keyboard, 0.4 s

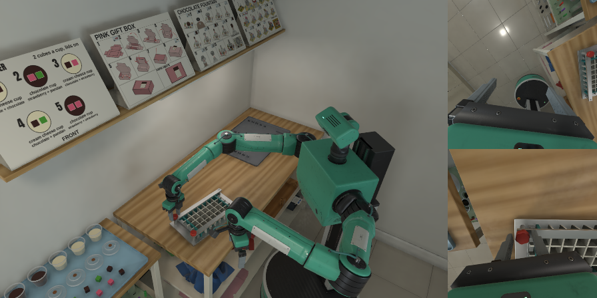R -217 1254 1151, 0 100 0, 57 0 82, 40. L 67 1010 759, 0 100 0, -25 0 97, 110. Base. Camera 1329, 1 59 81, 100 -2 0

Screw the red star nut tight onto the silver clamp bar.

R> q35
